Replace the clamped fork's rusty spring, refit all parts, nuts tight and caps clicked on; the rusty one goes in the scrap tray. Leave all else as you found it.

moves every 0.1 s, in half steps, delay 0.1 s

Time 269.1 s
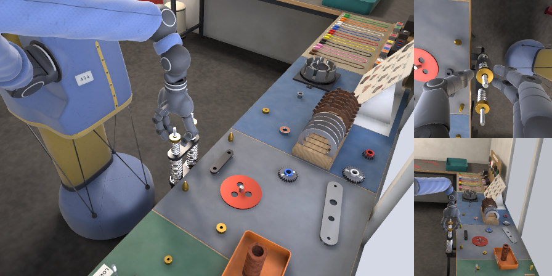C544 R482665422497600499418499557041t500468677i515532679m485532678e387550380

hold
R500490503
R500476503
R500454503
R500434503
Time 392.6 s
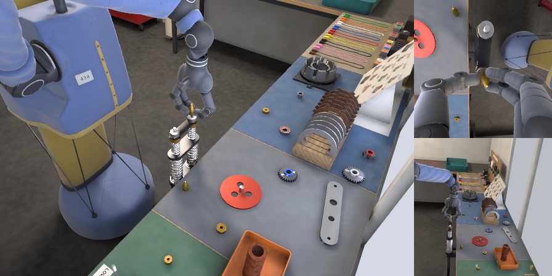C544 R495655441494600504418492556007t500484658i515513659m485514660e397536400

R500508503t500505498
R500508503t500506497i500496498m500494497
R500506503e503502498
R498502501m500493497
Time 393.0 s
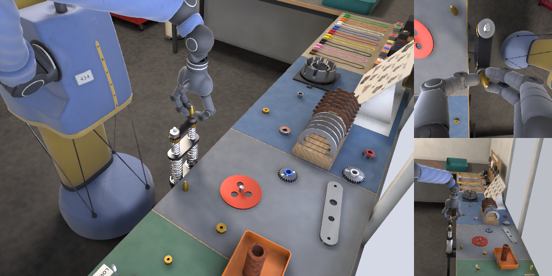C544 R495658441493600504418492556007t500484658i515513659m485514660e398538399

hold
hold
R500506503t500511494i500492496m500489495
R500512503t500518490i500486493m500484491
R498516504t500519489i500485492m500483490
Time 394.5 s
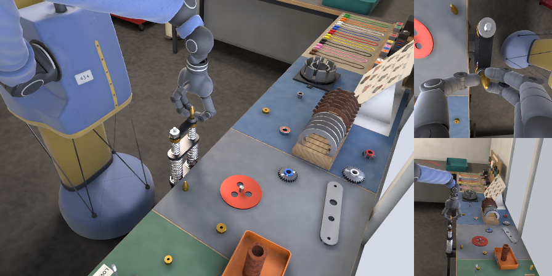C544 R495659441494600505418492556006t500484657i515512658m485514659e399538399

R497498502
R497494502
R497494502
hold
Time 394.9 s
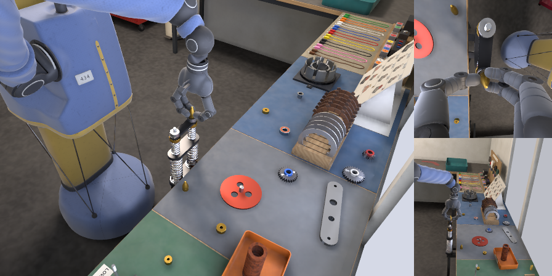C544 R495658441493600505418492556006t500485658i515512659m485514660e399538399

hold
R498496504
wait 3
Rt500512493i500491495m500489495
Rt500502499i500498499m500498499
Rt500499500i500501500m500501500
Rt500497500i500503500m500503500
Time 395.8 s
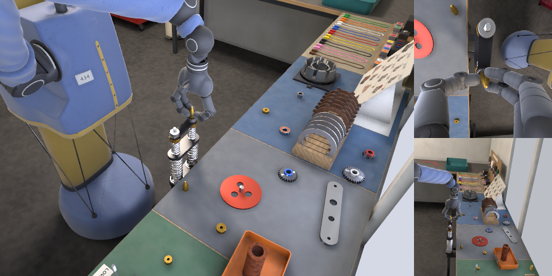C544 R495658441494600505418492556006t500484658i515512659m485513660e399538399

R500498503t500496500i500504500m500504500
Rt500494500i500508500m500507500
Rt500494500i500509500m500508500
R500498503t500497500m500505500
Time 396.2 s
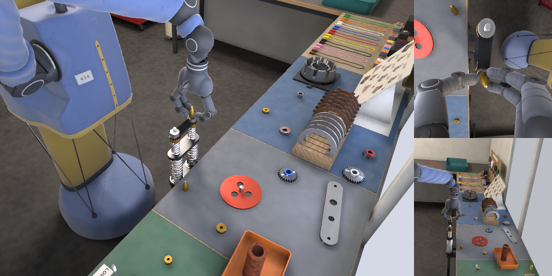C544 R495658441493600504418492556017t500478658i515518659m485519660e399538399

Ri500503500m500502500
hold
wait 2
R500492503
R497476502
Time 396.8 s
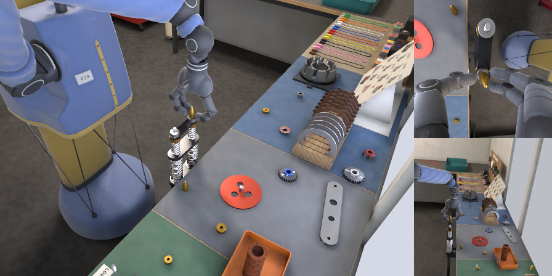C544 R495658441493600504418492556023t500476658i515522659m485522660e399538399

R497454502
R498434501
R498430491e475474524
R497446470e474482512
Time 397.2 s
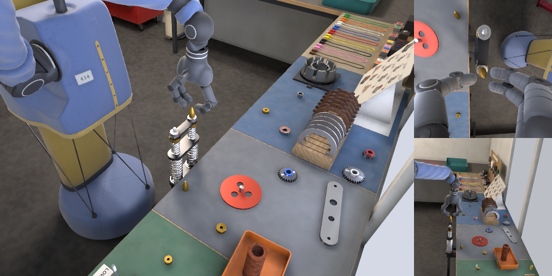C544 R494647441494600504418492556023t500476658i515522659m485522660e395534402

R495476444e485512474
R495516426500500500500e496534448
R495546419
R495556419
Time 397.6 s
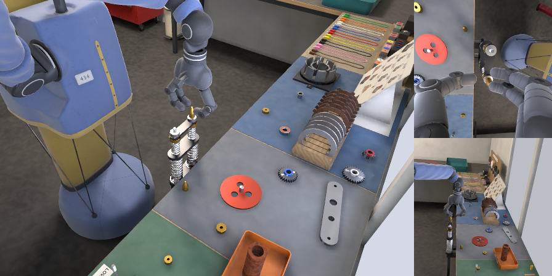C544 R493646427494600505418492556023t500476658i515522659m485522660e391535398

R493554420e502550439
R493556420e501558432
R493564420e499550446
R494572432e503544458
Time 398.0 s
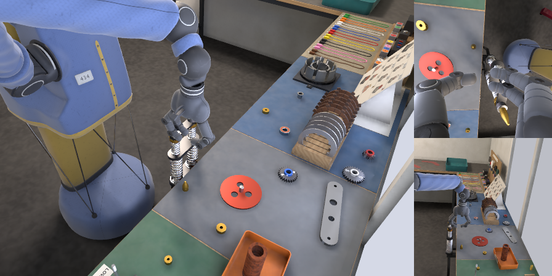C544 R492659408494600505418492556023t500476658i515522659m485522660e390545385

R496576448e510554453
R496582465e514572442
R497576480
R498556491
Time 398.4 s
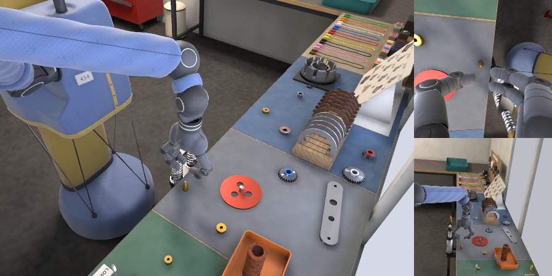C544 R491678397493600505418492556023t500476658i515522659m485522660e392558374

R500530503
R499512506
hold
hold
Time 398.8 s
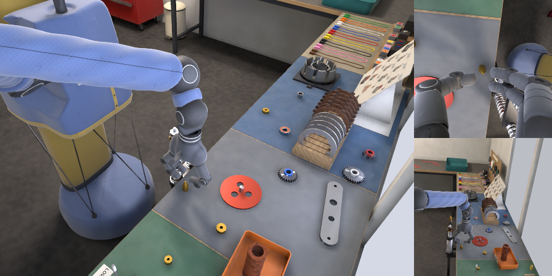C544 R491684396493600504418492556023t500476658i515522659m485522660e394563371

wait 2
R500512503
R500528500
R500540500
R500544503e511542474
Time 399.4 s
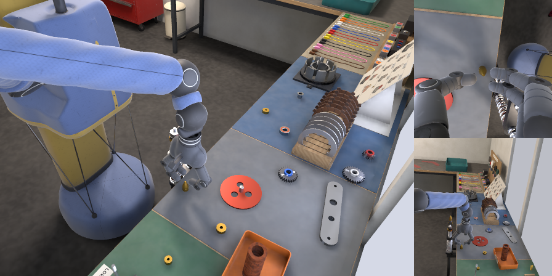C544 R491687396494600504418492556023t500476658i515522659m485522660e394565370

R500534503e507546472
R498520501e503536478
R498506504
R498500504
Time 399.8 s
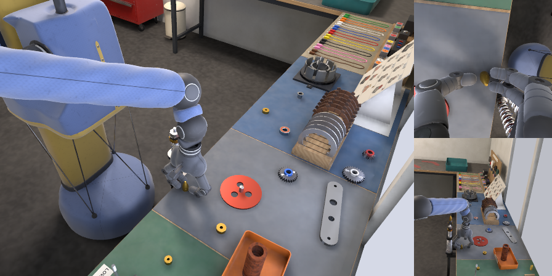C544 R491695396494600504418492556023t500476658i515522659m485522660e396572365

hold
hold
hold
Rt500506500i500496500m500495500
hold
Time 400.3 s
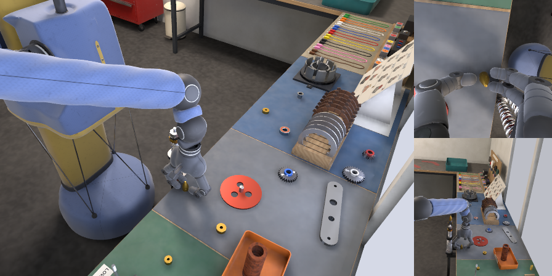C544 R491696396494600504418492556023t500477658i515522659m485522660e396573365

Ri500496500m500495500
Rt500503500i500496500m500495500
Ri500496500m500495500
Rt500502500i500496500m500495500
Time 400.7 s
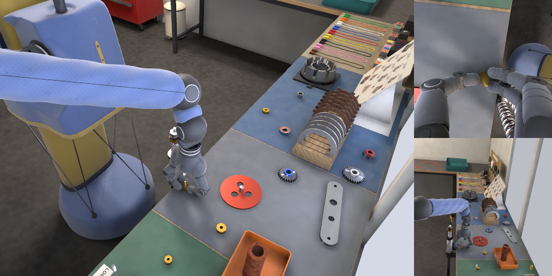C544 R491696396494600504418492556012t500482658i515517659m485516660e396573365

Rt500497500i500496501m500501500
Rt500499500i500501500m500499499
Rt500502498i500499499m500497498
Rt500506498i500498498m500495498
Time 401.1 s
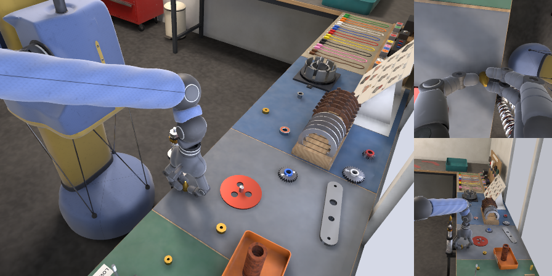C544 R491696396494600504418492556012t500481659i515515660m485515660e396573365

R500488503t500504499i500498499m500496499
R500472503t500504499i500497499m500497499
R499448506t500503498m500496498
R499426508t500504498i500496499
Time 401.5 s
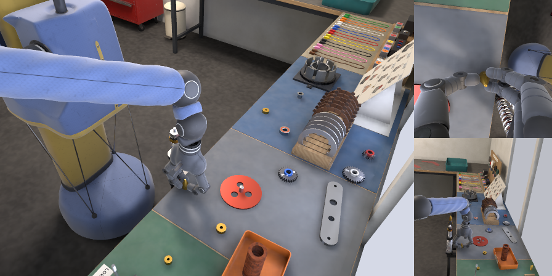C544 R491692396494600504418492556008t500483658i515515659m485514660e396572365

R497412512500500500500m500495498e482460519
R494410522t500505498i500496498e482456523
R490408530t500506497i500496498m500495498e484458525
R488406541i500495498m500494498e484456529
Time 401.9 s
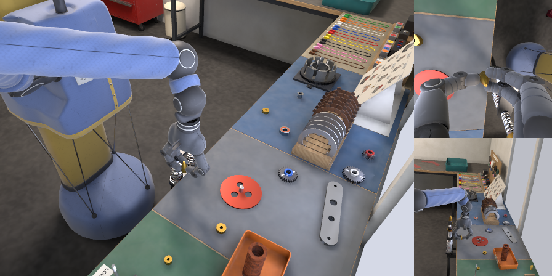C544 R490673399494600504418493556007t500484658i515514660m485513660e391563369

R485406551t500506497e481440544
R483408560t500507497i500494497m500494497e477428557
R481412564e480440550
R482414566e484454539
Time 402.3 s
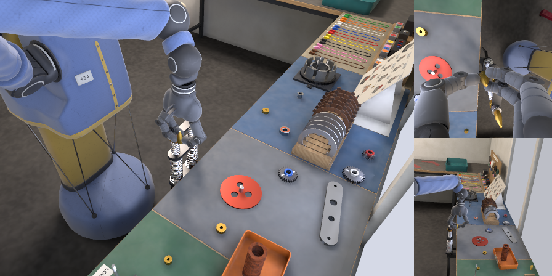C544 R487653411494600504418493556007t500484658i515514660m485513660e386549379

R484438559e489472526
R484472552
R489504538
R497526520
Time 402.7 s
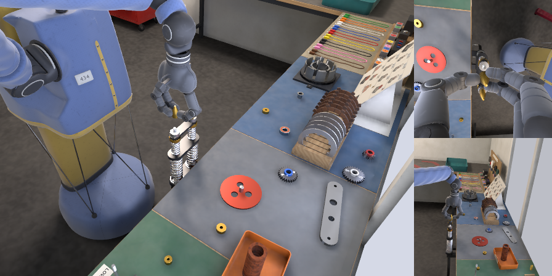C544 R483643423494600504418493556007t500484658i515514660m485513660e383542386

R499526506t500505498i500495498m500495498
Rt500504498i500496498m500496498
R498498504
hold
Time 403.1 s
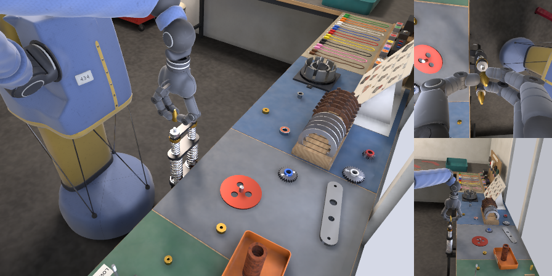C544 R483647424494600505418492556007t500484658i515514660m485513660e384544384

hold
hold
R497510500
R496522498
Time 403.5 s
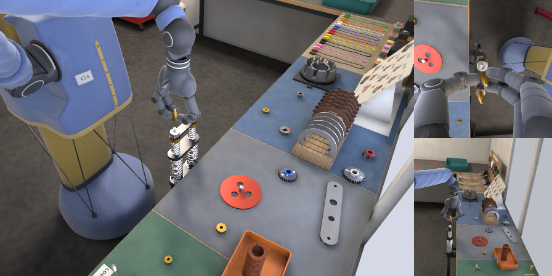C544 R483647424494600505418492556007t500484658i515514660m485513660e384544384

R496528498
R498526501
R500514503
hold
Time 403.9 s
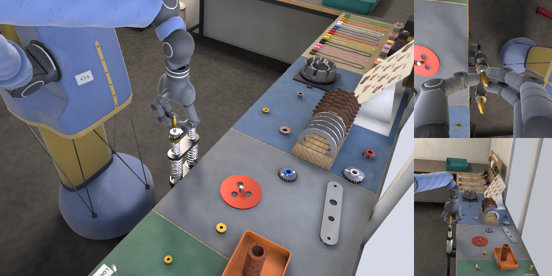C544 R482654423494600505418492556007t500484658i515514660m485513660e385547381

hold
hold
R498502504
R498506504500502500500
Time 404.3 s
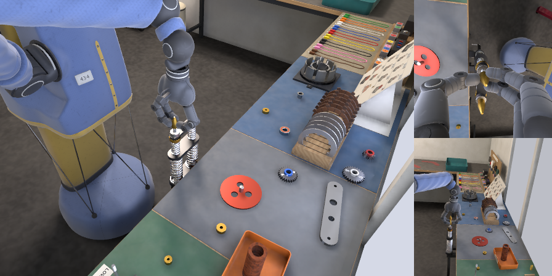C544 R482654423494600505418492556007t500484658i515514660m485513660e385547381

R500508503e502502499
R500508503e503502500
R500510503t500505498i500495498e505508494
R500496503t500506498i500495498m500495498
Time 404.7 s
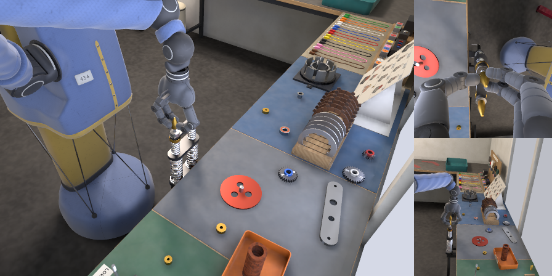C544 R482655423494600505418492557007t500484658i515514659m485513660e385547381

hold
hold
hold
hold
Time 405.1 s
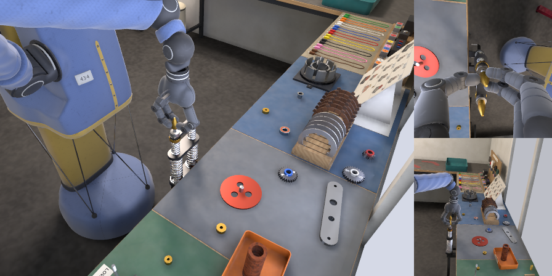C544 R482655423494600505418492557007t500484658i515514660m485513660e385547381

hold
R500492503t500504498i500496498m500496498
R501486504
R507484512
R511488522
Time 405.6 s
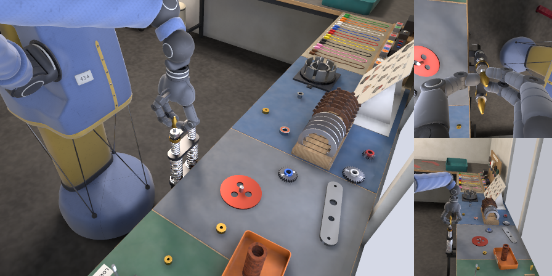C544 R483653424494600505418492557007t500484658i515514660m485513660e385547381

R512492523
R510492520
R506494511
R501496504
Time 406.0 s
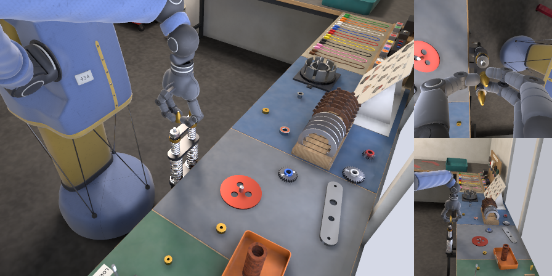C544 R485652428494600505418492557007t500484658i515514660m485513660e388546383

hold
hold
hold
R494500495
R488502484
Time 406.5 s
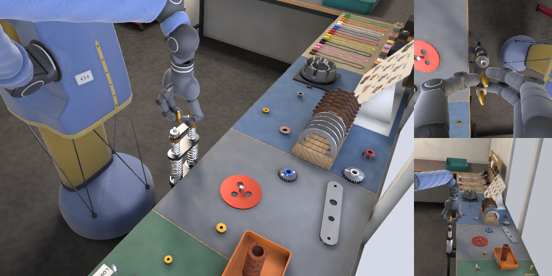C544 R485652428494600505418492557007t500484658i515514660m485513660e388546383

R484502479
R486502481
R490500490
R497498500
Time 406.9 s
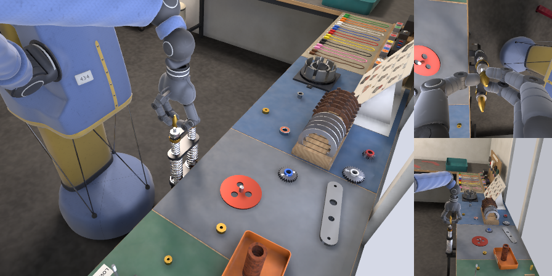C544 R482653423494600505418492557007t500484658i515514660m485513660e385547381

hold
hold
hold
R498502501
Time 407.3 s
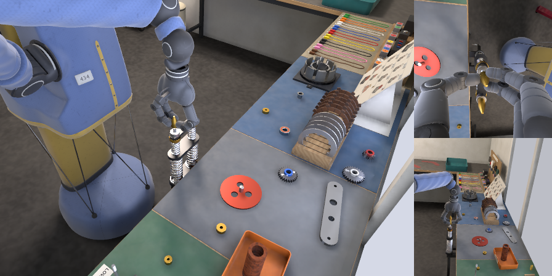C544 R482653423494600505418492557007t500484658i515514660m485513660e385547380

R500506503
R500506503e504502502
R500506503
R498506504
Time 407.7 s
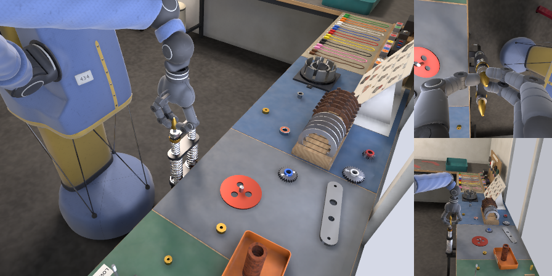C544 R482654422494600505418492557007t500484658i515514660m485513660e385547380

R500506503
R500506503
R500508503
R500508503
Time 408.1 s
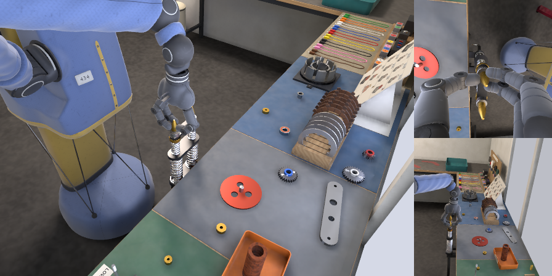C544 R482656423494600505418492557007t500484658i515514660m485513660e385548380

R500506503
Ri500495497
Rt500505498i500494497m500495498
R500498503t500506498
hold
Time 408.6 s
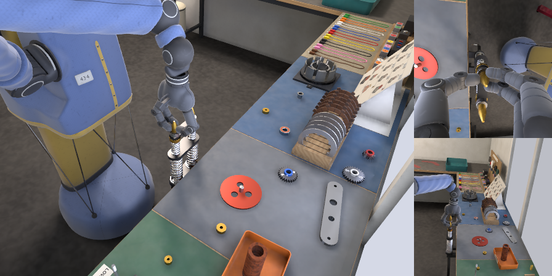C544 R482658423494600505418492557007t500484658i515514660m485513660e386549379

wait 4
R500504503t500511494i500489494m500490495
R500508503t500517490i500484491m500485492
R500512503t500518489i500483490m500484491
R500518503
R500522503t500519488i500484491
R500526503i500484492
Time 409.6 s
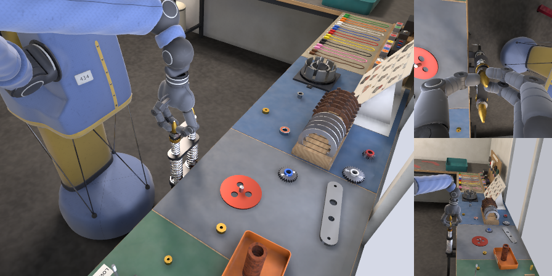C544 R482658423494600505418492557007t500484658i515514659m485513659e386550379

hold
R498524501
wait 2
R500518503
R498514504
R498508504
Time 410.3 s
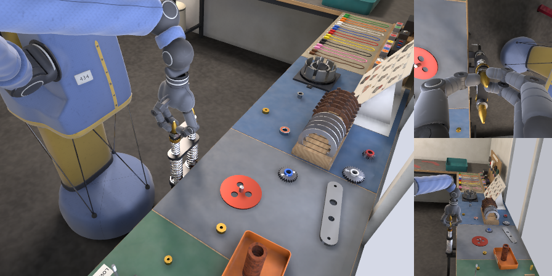C544 R482658423494600505418492557007t500485657i515515659m485513659e386550379

R498502504
R498498504
R498494504
hold
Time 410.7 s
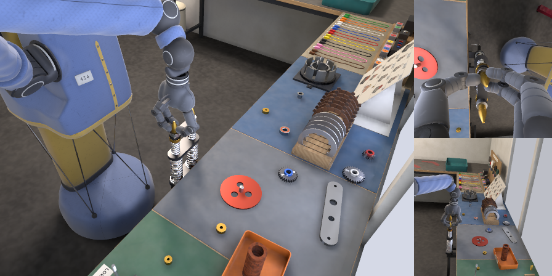C544 R482658423494600505418492557006t500485658i515515659m485513659e386550379

R500494503t500516490i500486493m500486493
Rt500513492i500488494m500488494
Rt500515490i500487492m500486492
Rt500512492i500489494m500489494
Rt500504498i500496498m500496498
Rt500499500i500501500m500501500
Rt500498500i500502500m500502500
Rt500497500i500504500m500504500
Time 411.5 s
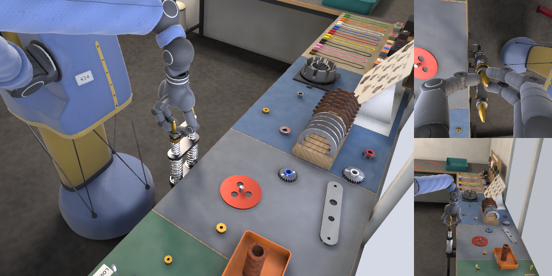C544 R482658423494600505418492557008t500483659i515515660m485514661e386550379

Rt500496500i500505500m500504500
Rt500488500i500513499m500514499
Rt500482500i500519502m500522500
Rt500482507i500524514m500526513
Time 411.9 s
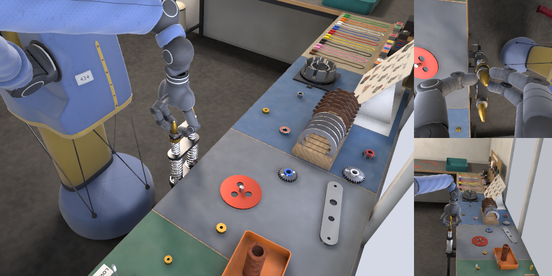C544 R482657423494600505418492557025t500475659i515524660m485522660e386549379

Rt500478517i500520516m500519516
Rt500484516m500510512
Ri500508506m500507507
Ri500504503
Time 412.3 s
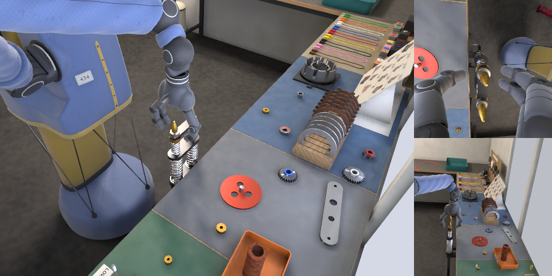C544 R482657423494600505418492557073t500451675i515547676m485546675e386549379

Rm500504502
Rt500498500
hold
Rt500499500
hold
R498496504
R498484504
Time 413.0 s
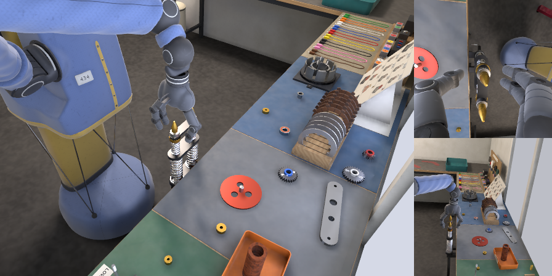C544 R482657423494600505418492557080t500448677i515551678m485550678e386549379

R500470503
R500450503e490476520
R498434504e483464530
R492424506e469448546
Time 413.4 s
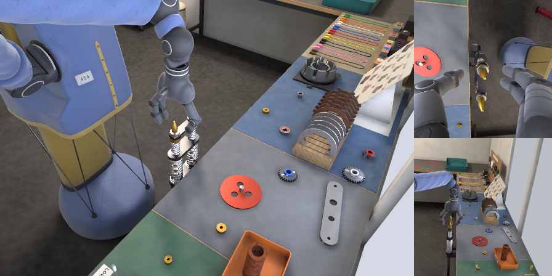C544 R482649423494600505418492557080t500448677i515551678m485550678e384546381

R483424508497500500500e460446547
R466424511495500496500e447458532
R451426514495500494500e435470516
R445436516496500495500e432478509
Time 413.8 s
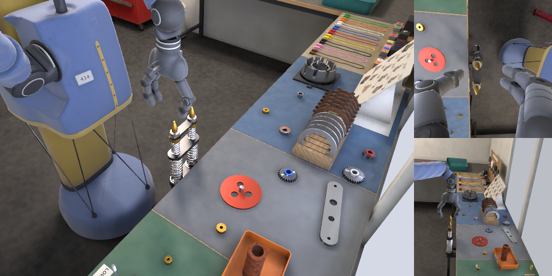C544 R477633424496600503418495557080t500448677i515551678m485550678e374535390

R448446517496500495500
R461458514498500497500
R474474509497500500500
R488488507
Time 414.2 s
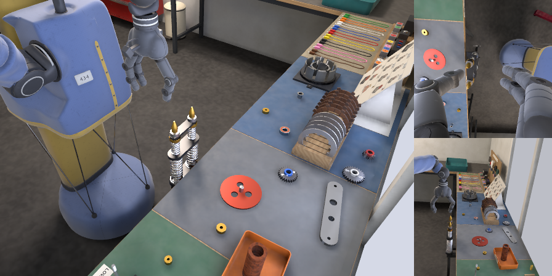C544 R466622427500600500418500557080t500448677i515551678m485550678e360531392

hold
R500496503500500500500
hold
hold
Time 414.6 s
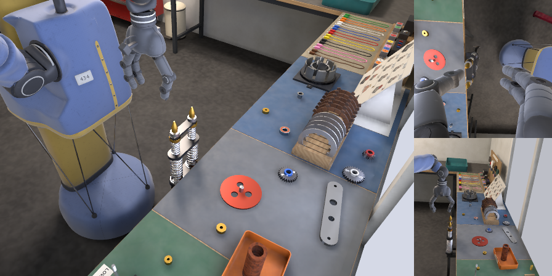C544 R466622427500600500418500557080t500448677i515551678m485550678e359531393

hold
hold
hold
hold
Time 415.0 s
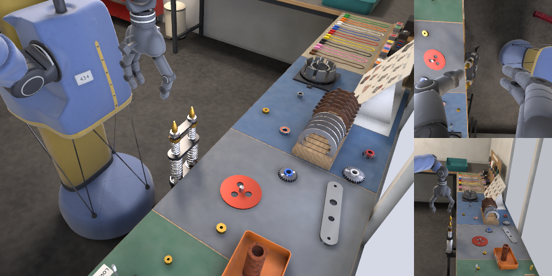C544 R466621427500600500418500557080t500448677i515551678m485550678e359531393

hold
hold
hold
hold
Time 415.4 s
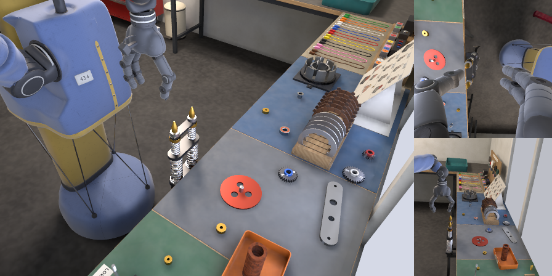C544 R466621427500600500418500557080t500448677i515551678m485550678e359531393

done
